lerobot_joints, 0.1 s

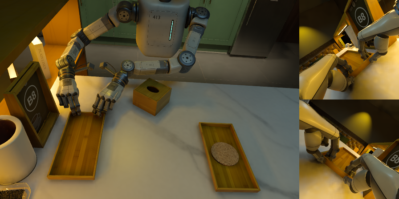R joints -5 56 6 97 84 -30 -27, 506 -344 19, 49 18 -85, 83 20 52, 0, tips 18 39 122, 25 55 126, 7 52 124, -10 43 56, -22 42 51. L joints 61 -14 -86 67 -2 -56 82, 502 -255 17, 40 -29 -87, -82 31 -48, 0, tips 18 -41 123, 23 -61 125, 6 -53 125, -10 -43 56, -22 -42 51. Torso joints 423. Camera 1107 -116 628, -75 7 -65, 2 100 9
{"right_j1.pos": -4.5, "right_j2.pos": 55.9, "right_j3.pos": 6.0, "right_j4.pos": 96.8, "right_j5.pos": 84.4, "right_j6.pos": -29.7, "right_j7.pos": -27.1, "right_grip.pos": 0, "right_thumb_x.pos": 17.9, "right_thumb_y.pos": 38.7, "right_thumb_z.pos": 122.0, "right_index_x.pos": 25.2, "right_index_y.pos": 55.5, "right_index_z.pos": 125.8, "right_middle_x.pos": 6.9, "right_middle_y.pos": 52.0, "right_middle_z.pos": 124.2, "right_ring_x.pos": -10.0, "right_ring_y.pos": 43.2, "right_ring_z.pos": 55.8, "right_little_x.pos": -21.7, "right_little_y.pos": 41.7, "right_little_z.pos": 51.1, "left_j1.pos": 61.0, "left_j2.pos": -13.9, "left_j3.pos": -86.2, "left_j4.pos": 67.4, "left_j5.pos": -2.1, "left_j6.pos": -56.3, "left_j7.pos": 81.9, "left_grip.pos": 0, "left_thumb_x.pos": 17.7, "left_thumb_y.pos": -41.3, "left_thumb_z.pos": 122.7, "left_index_x.pos": 22.9, "left_index_y.pos": -60.6, "left_index_z.pos": 125.0, "left_middle_x.pos": 5.6, "left_middle_y.pos": -52.8, "left_middle_z.pos": 124.5, "left_ring_x.pos": -10.1, "left_ring_y.pos": -42.9, "left_ring_z.pos": 56.1, "left_little_x.pos": -21.8, "left_little_y.pos": -41.6, "left_little_z.pos": 51.1, "t1.pos": 422.8}

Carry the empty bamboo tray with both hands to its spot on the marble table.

{"right_j1.pos": -4.0, "right_j2.pos": 55.3, "right_j3.pos": 5.5, "right_j4.pos": 95.9, "right_j5.pos": 85.6, "right_j6.pos": -29.9, "right_j7.pos": -29.2, "right_grip.pos": 0, "right_thumb_x.pos": 17.7, "right_thumb_y.pos": 69.2, "right_thumb_z.pos": 105.5, "right_index_x.pos": 19.1, "right_index_y.pos": 34.3, "right_index_z.pos": 115.5, "right_middle_x.pos": 4.5, "right_middle_y.pos": 36.9, "right_middle_z.pos": 115.0, "right_ring_x.pos": -10.3, "right_ring_y.pos": 42.6, "right_ring_z.pos": 55.9, "right_little_x.pos": -21.1, "right_little_y.pos": 41.3, "right_little_z.pos": 51.6, "left_j1.pos": 60.5, "left_j2.pos": -14.0, "left_j3.pos": -86.4, "left_j4.pos": 66.7, "left_j5.pos": -2.7, "left_j6.pos": -55.7, "left_j7.pos": 82.3, "left_grip.pos": 0, "left_thumb_x.pos": 16.8, "left_thumb_y.pos": -73.6, "left_thumb_z.pos": 104.5, "left_index_x.pos": 20.5, "left_index_y.pos": -42.1, "left_index_z.pos": 116.2, "left_middle_x.pos": 4.7, "left_middle_y.pos": -36.0, "left_middle_z.pos": 113.9, "left_ring_x.pos": -10.2, "left_ring_y.pos": -43.1, "left_ring_z.pos": 56.0, "left_little_x.pos": -21.2, "left_little_y.pos": -40.9, "left_little_z.pos": 51.3, "t1.pos": 422.8}
